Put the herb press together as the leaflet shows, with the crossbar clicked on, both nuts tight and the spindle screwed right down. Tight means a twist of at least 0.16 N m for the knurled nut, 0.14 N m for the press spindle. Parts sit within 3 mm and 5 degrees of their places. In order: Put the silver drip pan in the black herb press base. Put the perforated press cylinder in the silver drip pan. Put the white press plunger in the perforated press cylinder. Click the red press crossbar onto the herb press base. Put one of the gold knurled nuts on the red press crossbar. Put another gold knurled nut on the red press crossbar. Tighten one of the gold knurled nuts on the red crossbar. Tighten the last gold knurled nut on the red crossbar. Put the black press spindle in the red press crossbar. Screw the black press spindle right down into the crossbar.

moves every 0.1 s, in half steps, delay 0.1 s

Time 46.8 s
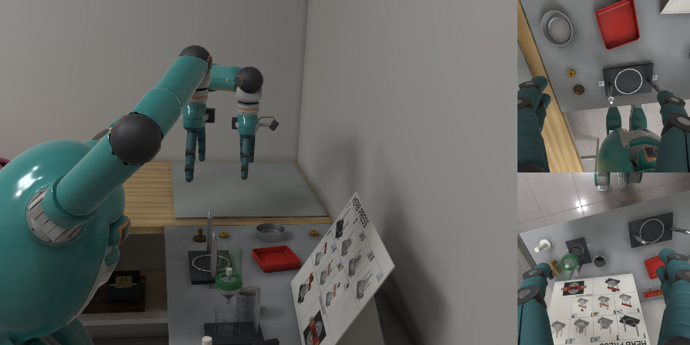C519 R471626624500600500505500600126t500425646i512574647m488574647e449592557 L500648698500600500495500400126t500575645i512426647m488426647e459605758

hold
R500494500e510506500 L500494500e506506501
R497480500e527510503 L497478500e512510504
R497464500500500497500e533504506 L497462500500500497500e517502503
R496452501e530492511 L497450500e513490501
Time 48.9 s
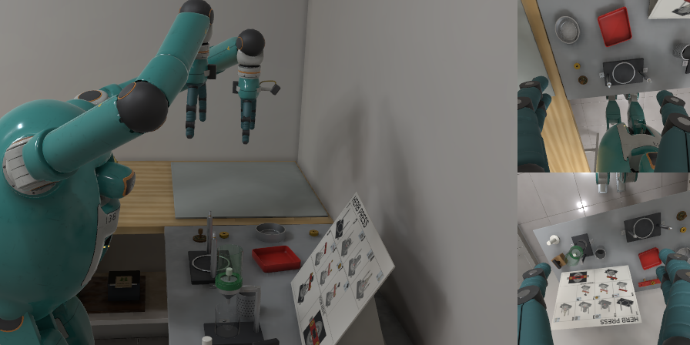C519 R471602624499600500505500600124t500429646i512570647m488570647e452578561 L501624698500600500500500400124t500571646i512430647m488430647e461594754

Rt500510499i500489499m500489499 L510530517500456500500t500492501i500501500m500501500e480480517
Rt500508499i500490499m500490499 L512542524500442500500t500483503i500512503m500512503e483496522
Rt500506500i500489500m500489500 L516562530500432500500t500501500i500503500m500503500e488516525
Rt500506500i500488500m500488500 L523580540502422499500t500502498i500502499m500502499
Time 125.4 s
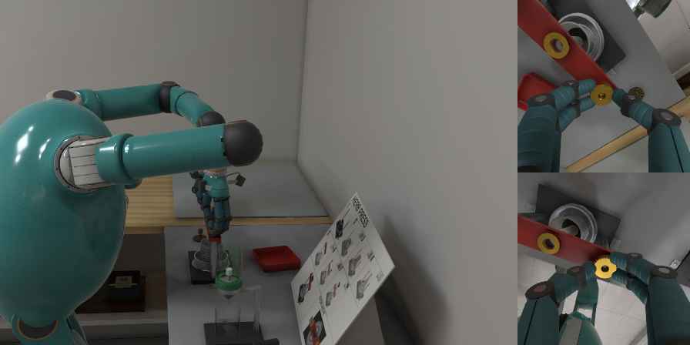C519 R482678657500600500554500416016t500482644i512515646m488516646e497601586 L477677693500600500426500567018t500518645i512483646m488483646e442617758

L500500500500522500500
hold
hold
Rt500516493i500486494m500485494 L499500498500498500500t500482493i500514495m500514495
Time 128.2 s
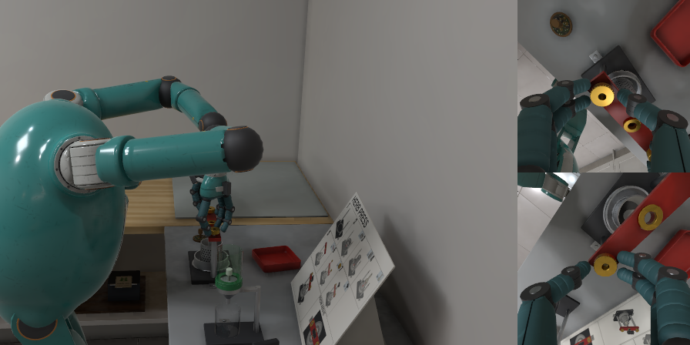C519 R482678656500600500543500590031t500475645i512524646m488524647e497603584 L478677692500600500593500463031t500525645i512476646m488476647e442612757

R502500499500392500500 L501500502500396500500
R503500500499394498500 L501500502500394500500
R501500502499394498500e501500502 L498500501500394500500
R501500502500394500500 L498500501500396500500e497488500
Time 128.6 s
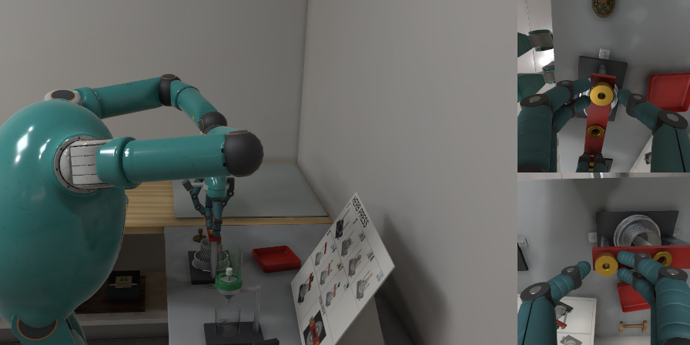C519 R483678656500600500464500593031t500475645i512524646m488524647e498605584 L478677692500600500591500541031t500525645i512476646m488476647e442612757

R501500502500392500500 L498500501500396500500
R500500500499392498500 L498498501500396500500
R500502500499394498500 L498502501500396500500
R501500502499394498500 L500500503502396499500
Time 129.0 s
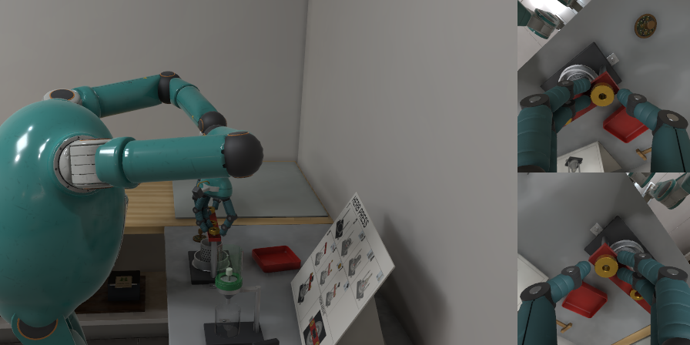C519 R483678656500600500407500538031t500475645i512524646m488524647e498606584 L478677693500600500535500594031t500525645i512476646m488476647e442609757

R501500502499392498500e502500503 L498500501500402500500
R500500503500392500500 L499500498500440500500e500490500
R500500503500394500500 L500500500500480500500
R498498501499394498500
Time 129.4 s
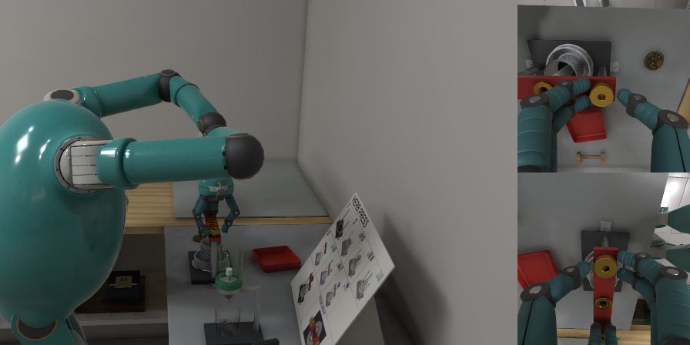C519 R483678656500600500405500467031t500475645i512524646m488524647e498607584 L477677693500600500489500599031t500525645i512476646m488476647e442609757

R498502501499392498500
R498500501500392500500 L500500500500500500500
R500500500500400500500e500500500
R500500500500438500500
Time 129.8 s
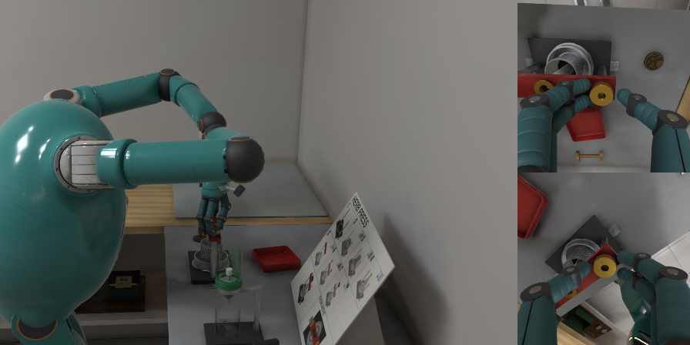C519 R483678656500600500467500406031t500475645i512524646m488524647e498608584 L478677693500600500488500599031t500525645i512476646m488476647e442608757

hold
hold
R500500500
Rt500504500i500496500m500496500 Lt500496500i500503500m500504500
R500500500500502500500t500510500i500489500m500490500 Lt500492500i500507500m500507500
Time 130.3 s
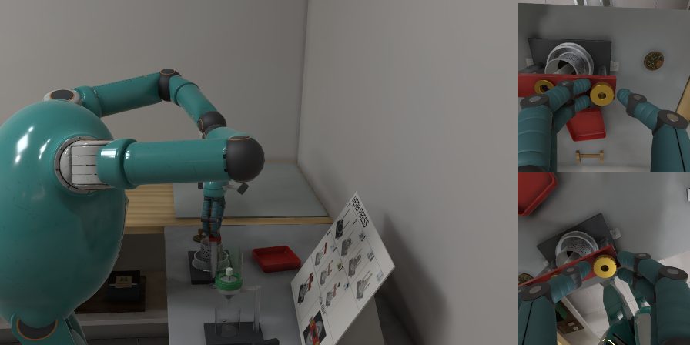C519 R483678656500600500475500403031t500475645i512524646m488524647e498608584 L477677693500600500489500599031t500525645i512476646m488477647e442608757

R500500500500504500500t500506498i500496499m500495499 Lt500494498i500504499m500505499
R500500500500506500500t500502500i500498500m500497500 Lt500498500i500502500m500502500
Rt500505498i500497499m500496499 Li500504500
R500500500500504500500t500515495i500489497m500488496 Lt500502501
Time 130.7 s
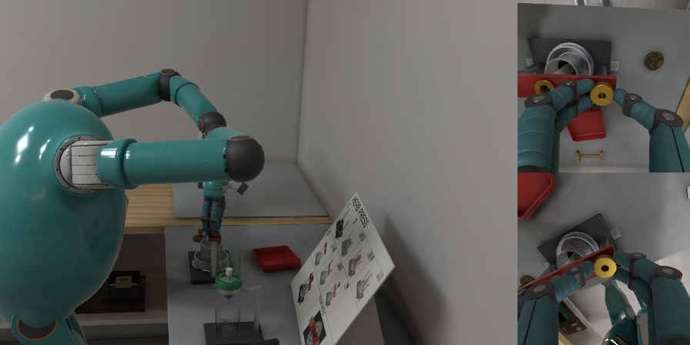C519 R483678656500600500472500404021t500480645i512519646m488519647e498608584 L478677693500600500489500599022t500520645i512481646m488481647e442608757

R500500500500512500500t500524490i500482494m500482493 Li500501500
R500500500500550500500t500525488i500482493m500481492 L500500500500502500500t500492497i500505498m500507498
R502500499500588500500m500481492 L500500500500504500500t500485494i500510496m500511496
R500500497500606500500t500524488i500482493e497492500 L498500501500504500500t500488496i500509497m500510497
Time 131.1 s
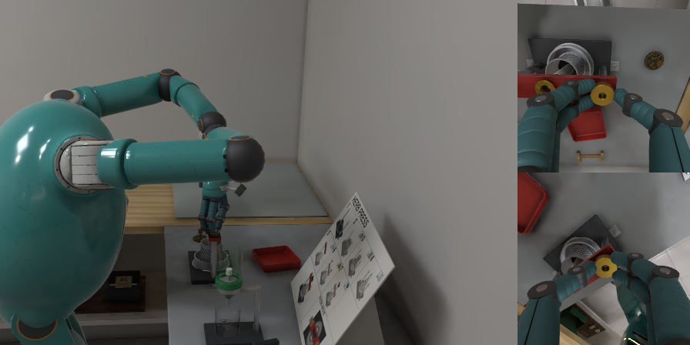C519 R483678656500600500448500415016t500483645i512516646m488517646e499608584 L478677693500600500490500599020t500519645i512482646m488482646e442608757

R500500497500610500500 L500500500500506500500t500488496i500509497m500510497
R500500497500608500500 L500500500500506500500t500486495i500511496m500512496
R500500497501608502500 L500500500500512500500t500485493i500512495m500513495
R500500497501610502500e498488497 L500500500500548500500t500484493i500514495m500514495
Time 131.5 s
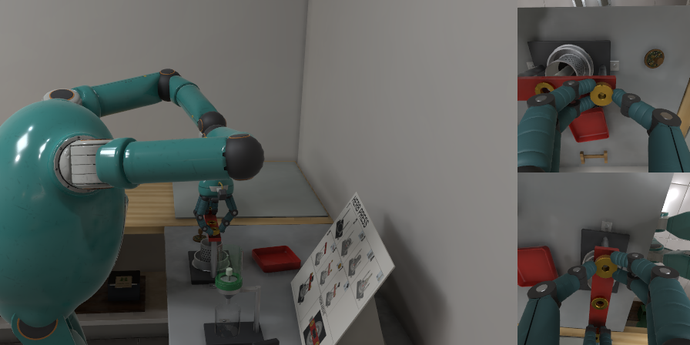C519 R483678656500600500402500480016t500483645i512516646m488517646e498607584 L478677693500600500494500600017t500517645i512483646m488483646e442608757

R499498498500610500500 L500500500500586500500t500483493
R499498498500608500500 L502500499500602500500i500514495m500515495
R499500498500608500500 L502500499501606502500t500481492i500515494m500516494
R500500500500610500500 L502500499500608500500t500480491i500516494m500517494
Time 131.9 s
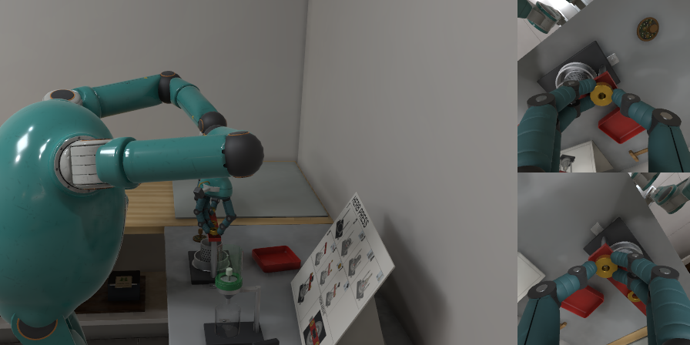C519 R483678656500600500419500559016t500483645i512516646m488517646e498606584 L478677693500600500555500584017t500517644i512483646m488483646e442610757

R500500500500610500500e499490498 L500500500500606500500i500517494
R500500500501608502500 L500500500500606500500t500479490m500517493
R500498500500608500500 L500500500500608500500t500478489i500518493m500518492
R500498500500610500500 L499500498500608500500
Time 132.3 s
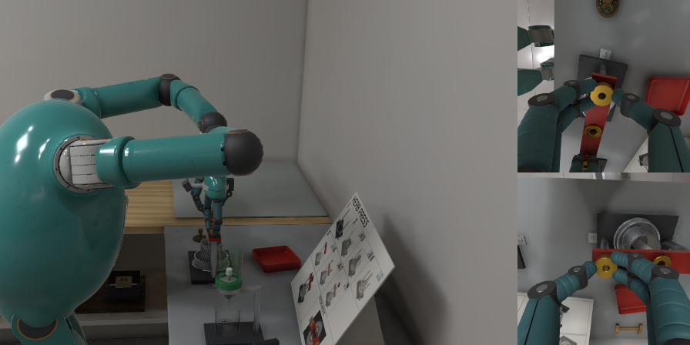C519 R482678655499600500489500599016t500484645i512516646m488517646e498605584 L478677692500600500598500518016t500517644i512484646m488483646e442611757

R500500500500610500500e498492501 L499500498500606500500
R500500500500610500500 L499500498500606500500
R500500500500610500500 L499500498500606500500
R501500502500608500500 L500500500500606500500
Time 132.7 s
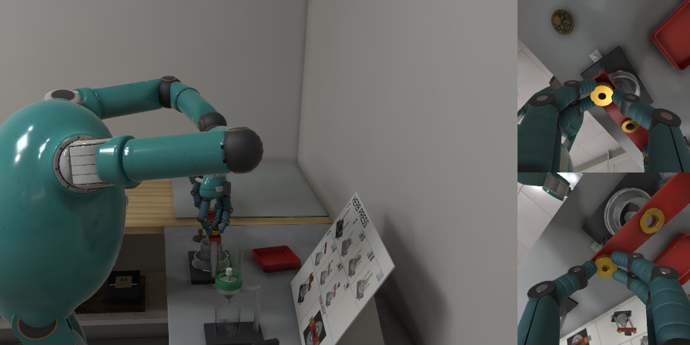C519 R482678656500600500566500575016t500484645i512516646m488517646e498604585 L478678692500600500581500441016t500517644i512484646m488484646e442613757

R503500500500608500500e500490503 L500500500500608500500
R502500499500610500500 L497500500500608500500
R502498499500610500500 L498500501500606500500
R502500499500610500500 L498500501500606500500
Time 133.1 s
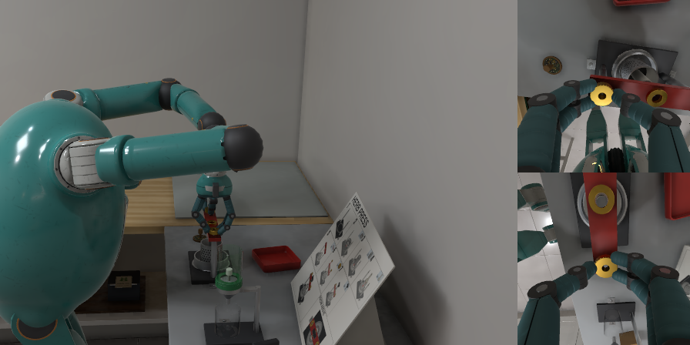C519 R482678656500600500600500502016t500483645i512516646m488517646e498603585 L477678692500600500512500401016t500517644i512484646m488484646e443615757

R502500499500610500500e498490501 L498500501500606500500e498498501
R502500499500610500500 L498500501500606500500
R502500499501602502500 L498498501500606500500
R502498499501562502500 L498498501501606502500
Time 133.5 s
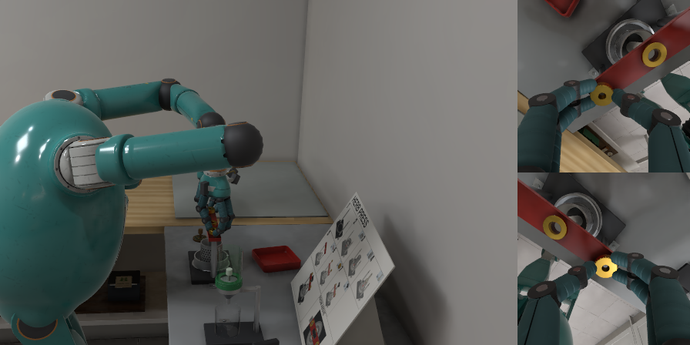C519 R482678657500600500562500422016t500483645i512516646m488517646e497601586 L477678692500600500429500429016t500517644i512484646m488484646e442615758

R500498497500522500500 L498500501501608502500
L498500501498608501500
L500500503498606501500
L501500502500606500500
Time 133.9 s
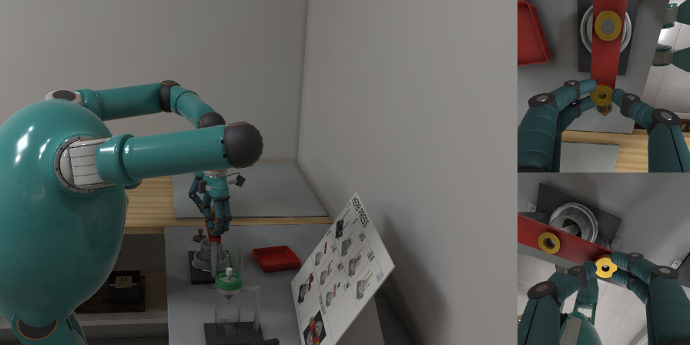C519 R482678657500600500554500416016t500483645i512516646m488517646e497601586 L477678692500600500400500493016t500517644i512484646m488484646e442616758

L500500500500608500500
L501498502500608500500
L501498502500598500500
L500500500500560500500
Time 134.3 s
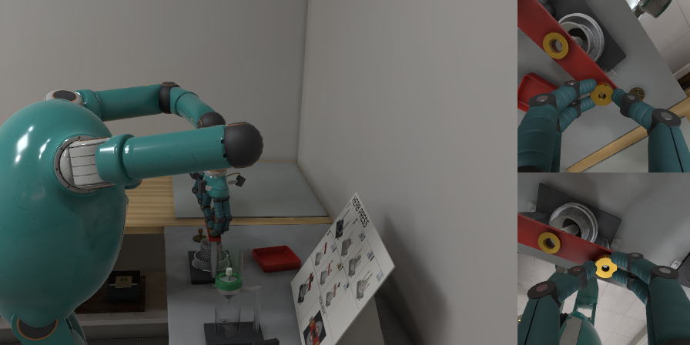C519 R482678657500600500554500416016t500483645i512516646m488517646e497601586 L477678693500600500426500567016t500517644i512484646m488484646e442618758

L500500500500522500500
hold
hold
R500500497500496500500t500518492i500486494m500485494 Lt500483493i500514495m500513495
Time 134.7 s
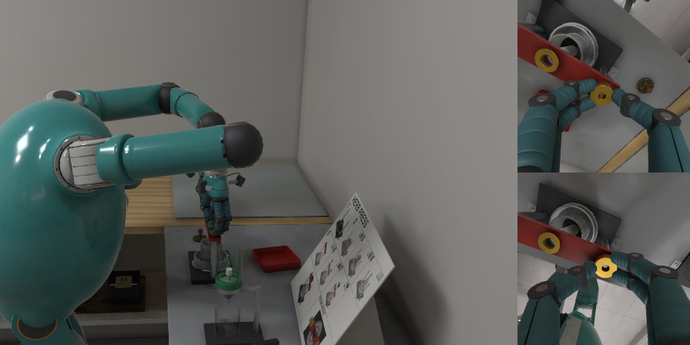C519 R482678657500600500554500416016t500483645i512516646m488517646e497601586 L477678693500600500440500580016t500517644i512484646m488484646e442618759

R499500498500494500500t500506498i500495499m500495499 Lt500494498i500505499m500505499
R499498498500494500500t500499500i500501500m500501500 Lt500501500i500499500m500499500
R500498500500492500500t500498500i500502500m500502500 Lt500502500i500498500m500498500
R500500500500484500500t500497500i500503500m500503500 Lt500503500i500497500m500497500
